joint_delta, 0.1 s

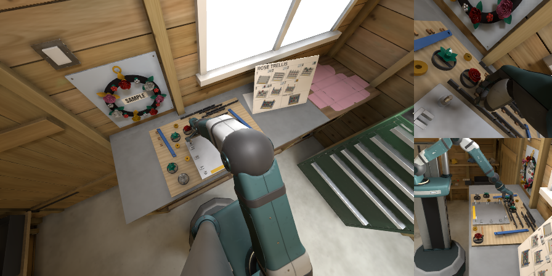R joints -85 49 94 0 -5, 99 635 859, 6 0 -100, 1 100 0, 9, tips 15 35 124, 24 59 126, 6 59 125. Torso joints 654. Base. Head 63 63. Camera -31 230 1585, 21 41 -89, 89 -45 0

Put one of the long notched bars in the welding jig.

R499504500495504501t500500500i500500500m500500500 B500500500
